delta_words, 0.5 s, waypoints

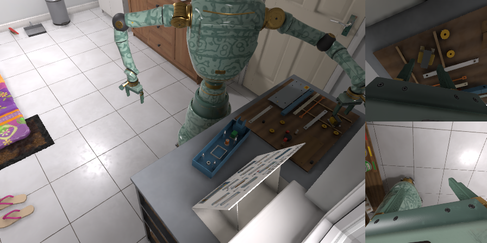R -278 1116 1234, 0 100 0, -83 0 56, 110. L 866 909 930, 0 100 0, -99 0 -13, 57. Base. Camera 1798, 2 73 68, 100 -3 0

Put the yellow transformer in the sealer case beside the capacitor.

R right 0 L down 54 near 1 tipaway 0
